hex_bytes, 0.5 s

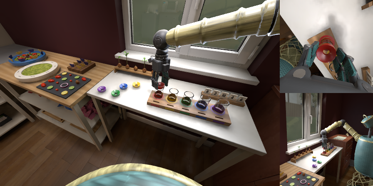R 116 376 502, 6 99 -11, 89 0 45, 55. Base. Camera 1297, 0 67 75, 100 0 0

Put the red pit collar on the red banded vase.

80180386E7FD970803899800800800
